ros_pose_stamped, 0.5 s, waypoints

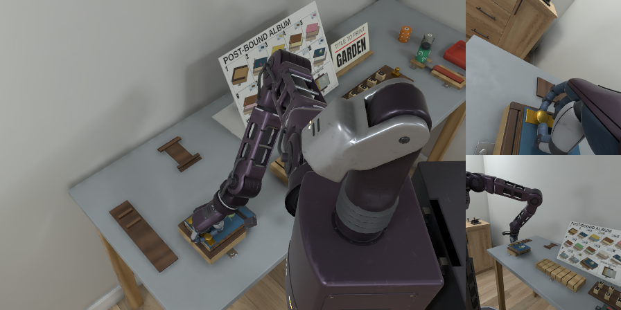R 269 -288 859, 0 0 -100, 96 27 0, 6, tips 10 26 90, 19 52 92, 6 37 55, -8 34 49, -18 33 45. Base. Camera 214 313 1895, -1 -64 -77, -100 2 0
pose: {position: {x: 0.2693, y: -0.2883, z: 0.8586}, orientation: {x: 0.605, y: 0.796, z: 0.000, w: 0.001}}
gripper: {position: 0.0059}
thumb: {thumb_x: 0.0095, thumb_y: 0.0257, thumb_z: 0.0903}
index: {index_x: 0.0186, index_y: 0.0515, index_z: 0.0922}
middle: {middle_x: 0.0057, middle_y: 0.0369, middle_z: 0.0549}
ring: {ring_x: -0.0078, ring_y: 0.0336, ring_z: 0.0493}
little: {little_x: -0.0175, little_y: 0.0326, little_z: 0.0446}
base: {forward: 0.0000, left: 0.0000, turn_left: 0.000}

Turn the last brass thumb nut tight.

pose: {position: {x: 0.2690, y: -0.2879, z: 0.8587}, orientation: {x: 0.605, y: 0.796, z: -0.002, w: 0.000}}
gripper: {position: 0.0153}
thumb: {thumb_x: 0.0131, thumb_y: 0.0203, thumb_z: 0.0902}
index: {index_x: 0.0148, index_y: 0.0591, index_z: 0.0922}
middle: {middle_x: 0.0056, middle_y: 0.0368, middle_z: 0.0612}
ring: {ring_x: -0.0078, ring_y: 0.0336, ring_z: 0.0512}
little: {little_x: -0.0177, little_y: 0.0326, little_z: 0.0480}
base: {forward: 0.0001, left: -0.0002, turn_left: 0.001}
